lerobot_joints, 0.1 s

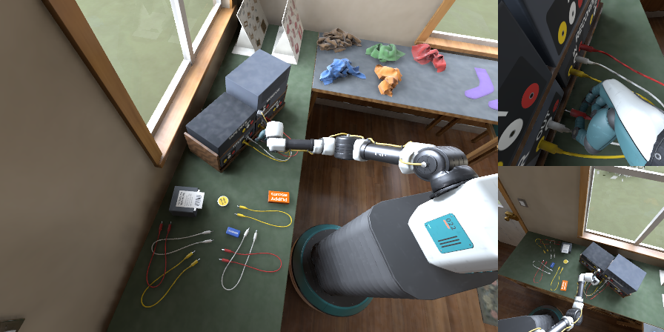R joints 15 43 64 17 -76 141, 414 -667 47, 57 -11 -82, -70 -59 -41, 1, tips 18 34 106, 19 56 108, 6 45 63, -10 43 56, -22 42 51. Torso joints 366. Base. Camera 638 12 1054, -13 -46 -88, -98 21 3
{"j1.pos": 15.1, "j2.pos": 43.1, "j3.pos": 64.5, "j4.pos": 16.6, "j5.pos": -75.8, "j6.pos": 141.0, "grip.pos": 1, "thumb_x.pos": 17.6, "thumb_y.pos": 34.4, "thumb_z.pos": 106.0, "index_x.pos": 18.8, "index_y.pos": 56.4, "index_z.pos": 108.1, "middle_x.pos": 6.4, "middle_y.pos": 45.1, "middle_z.pos": 62.9, "ring_x.pos": -10.1, "ring_y.pos": 43.0, "ring_z.pos": 56.2, "little_x.pos": -21.7, "little_y.pos": 41.6, "little_z.pos": 51.4, "t1.pos": 366.3, "forward.pos": 0.0, "left.pos": 0.0, "turn_left.pos": 0.0}

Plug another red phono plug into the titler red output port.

{"j1.pos": 18.5, "j2.pos": 42.4, "j3.pos": 60.0, "j4.pos": 15.1, "j5.pos": -74.0, "j6.pos": 138.3, "grip.pos": 0, "thumb_x.pos": 18.4, "thumb_y.pos": 38.5, "thumb_z.pos": 103.9, "index_x.pos": 19.6, "index_y.pos": 51.9, "index_z.pos": 105.8, "middle_x.pos": 6.4, "middle_y.pos": 45.0, "middle_z.pos": 62.4, "ring_x.pos": -10.6, "ring_y.pos": 42.3, "ring_z.pos": 55.8, "little_x.pos": -21.3, "little_y.pos": 41.6, "little_z.pos": 51.6, "t1.pos": 366.3, "forward.pos": 0.1, "left.pos": -0.1, "turn_left.pos": 0.0}
